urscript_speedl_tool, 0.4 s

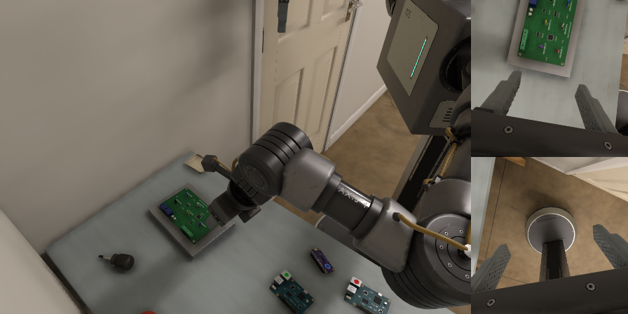R 121 287 877, 0 100 0, 10 0 99, 110. L -32 545 424, -31 89 34, 72 -1 69, 73. Camera 680, -1 67 74, 100 2 0

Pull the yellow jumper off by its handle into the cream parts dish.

speedl(in_tool([0.000, 0.000, 0.000, 0.00, 0.00, 0.00]), a=5) # right
rq_move(0) # right
speedl(in_tool([0.144, -0.031, 0.133, 0.00, -0.59, 0.01]), a=5) # left
rq_move(147) # left
